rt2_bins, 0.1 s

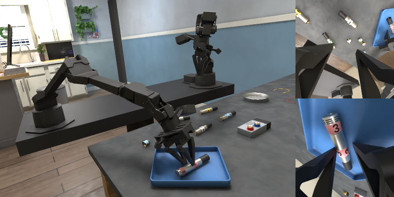R 647 -130 24, 42 27 -87, -88 -11 -46, 30. L 453 87 223, 1 -25 -97, 58 -79 21, 41. Camera 1051 -428 370, -87 41 -29, 45 89 -10

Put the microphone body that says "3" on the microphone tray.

0 127 127 128 128 128 128 139 128 128 128 128 128 128 97
